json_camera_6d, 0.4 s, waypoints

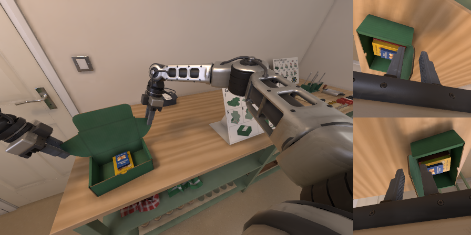R -127 11 528, -30 86 41, 44 51 -74, 29. L -395 119 416, 35 62 70, -55 -47 69, 28. Base. Head -29 35. Camera 484, 0 -81 -58
{"right": {"position": [-0.127, 0.011, 0.528], "rotation": [0.847, 0.039, 0.529, 0.440, 0.507, -0.741], "gripper": 0.029}, "left": {"position": [-0.395, 0.119, 0.416], "rotation": [-0.759, 0.628, -0.174, -0.547, -0.468, 0.694], "gripper": 0.028}, "base": [0.000, 0.000, 0.000], "head": [-0.500, 0.619]}

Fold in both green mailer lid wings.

{"right": {"position": [-0.127, 0.012, 0.528], "rotation": [0.847, 0.039, 0.529, 0.440, 0.507, -0.741], "gripper": 0.000}, "left": {"position": [-0.395, 0.119, 0.416], "rotation": [-0.758, 0.628, -0.173, -0.547, -0.469, 0.694], "gripper": 0.000}, "base": [0.000, 0.000, 0.000], "head": [-0.500, 0.619]}
